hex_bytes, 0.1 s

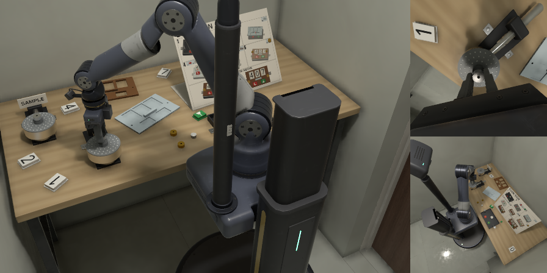R -331 892 1064, 0 100 0, 5 0 100, 26. Base. Camera 994, 0 64 76, 100 0 0

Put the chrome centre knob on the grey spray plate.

7FE7FF81E800800800FFF800800800
